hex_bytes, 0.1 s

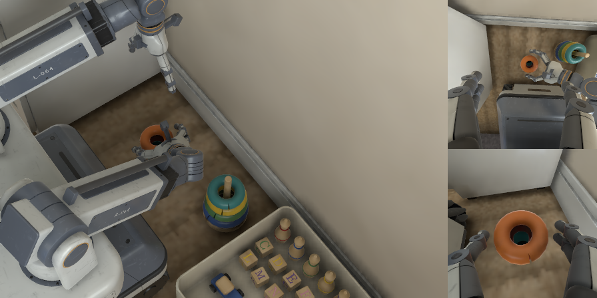R -109 1696 991, -35 66 66, 88 -1 48, 108, tips 0 -65 145, 12 61 147, -12 60 147. L -113 1435 1041, 0 100 0, 60 0 -80, 126, tips 0 75 145, 12 -74 147, -12 -74 147. Camera 1841, 3 87 50, 100 -4 0

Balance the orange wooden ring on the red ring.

8128037F08008008001D0800800800800800800800800800800800800800800800000800800800800800800800800800
